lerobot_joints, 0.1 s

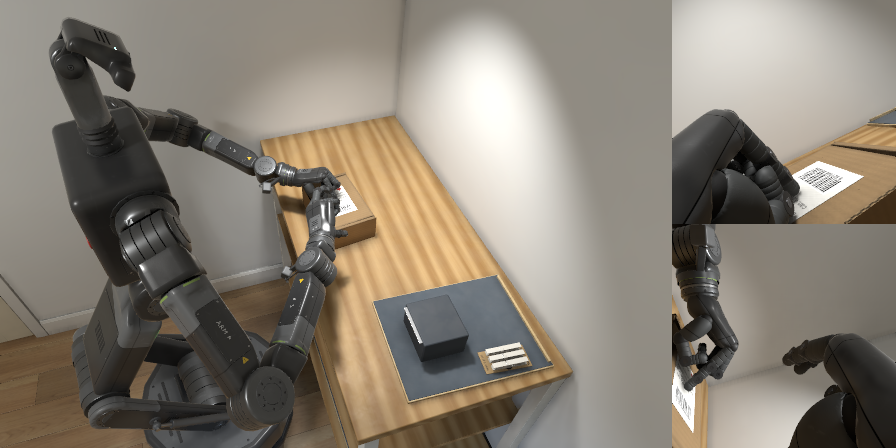R joints 15 59 -36 123 -68 9 83, 429 -118 194, 77 40 -49, -5 81 59, 96, tips 15 -12 123, 24 106 124, 7 106 125, -10 40 66, -22 39 60. L joints 42 40 -74 97 -58 -15 127, 511 23 88, 44 -61 -66, -65 29 -70, 0, tips 21 -44 80, 17 -48 125, 6 -43 74, -10 -40 66, -23 -39 59. Torso joints 349. Base. Camera 22 -883 1048, 33 61 -72, 87 -49 -1
{"right_j1.pos": 15.2, "right_j2.pos": 58.5, "right_j3.pos": -36.4, "right_j4.pos": 123.4, "right_j5.pos": -67.8, "right_j6.pos": 8.7, "right_j7.pos": 82.5, "right_grip.pos": 100, "right_thumb_x.pos": 14.7, "right_thumb_y.pos": -12.1, "right_thumb_z.pos": 122.8, "right_index_x.pos": 23.5, "right_index_y.pos": 105.5, "right_index_z.pos": 124.1, "right_middle_x.pos": 6.5, "right_middle_y.pos": 106.1, "right_middle_z.pos": 125.5, "right_ring_x.pos": -9.7, "right_ring_y.pos": 40.3, "right_ring_z.pos": 65.8, "right_little_x.pos": -21.6, "right_little_y.pos": 39.1, "right_little_z.pos": 59.5, "left_j1.pos": 41.6, "left_j2.pos": 39.8, "left_j3.pos": -73.5, "left_j4.pos": 97.3, "left_j5.pos": -57.7, "left_j6.pos": -15.0, "left_j7.pos": 127.1, "left_grip.pos": 0, "left_thumb_x.pos": 20.8, "left_thumb_y.pos": -43.8, "left_thumb_z.pos": 80.4, "left_index_x.pos": 17.1, "left_index_y.pos": -48.0, "left_index_z.pos": 124.6, "left_middle_x.pos": 5.9, "left_middle_y.pos": -43.4, "left_middle_z.pos": 74.4, "left_ring_x.pos": -10.1, "left_ring_y.pos": -40.1, "left_ring_z.pos": 65.9, "left_little_x.pos": -22.6, "left_little_y.pos": -38.6, "left_little_z.pos": 59.3, "t1.pos": 348.6, "forward.pos": 0.0, "left.pos": 0.0, "turn_left.pos": 0.0}

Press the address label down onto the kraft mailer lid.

{"right_j1.pos": 15.4, "right_j2.pos": 58.5, "right_j3.pos": -36.2, "right_j4.pos": 123.7, "right_j5.pos": -72.6, "right_j6.pos": 9.0, "right_j7.pos": 87.5, "right_grip.pos": 100, "right_thumb_x.pos": 14.8, "right_thumb_y.pos": -12.2, "right_thumb_z.pos": 122.7, "right_index_x.pos": 23.4, "right_index_y.pos": 105.0, "right_index_z.pos": 124.3, "right_middle_x.pos": 6.5, "right_middle_y.pos": 106.6, "right_middle_z.pos": 125.4, "right_ring_x.pos": -9.8, "right_ring_y.pos": 40.3, "right_ring_z.pos": 65.6, "right_little_x.pos": -21.1, "right_little_y.pos": 39.2, "right_little_z.pos": 58.8, "left_j1.pos": 45.2, "left_j2.pos": 38.3, "left_j3.pos": -77.9, "left_j4.pos": 98.3, "left_j5.pos": -51.7, "left_j6.pos": -18.7, "left_j7.pos": 123.0, "left_grip.pos": 0, "left_thumb_x.pos": 20.7, "left_thumb_y.pos": -43.9, "left_thumb_z.pos": 80.5, "left_index_x.pos": 16.3, "left_index_y.pos": -49.1, "left_index_z.pos": 125.2, "left_middle_x.pos": 5.8, "left_middle_y.pos": -43.3, "left_middle_z.pos": 74.9, "left_ring_x.pos": -10.1, "left_ring_y.pos": -40.0, "left_ring_z.pos": 66.5, "left_little_x.pos": -22.4, "left_little_y.pos": -38.8, "left_little_z.pos": 60.1, "t1.pos": 348.1, "forward.pos": 0.1, "left.pos": -0.2, "turn_left.pos": 0.0}
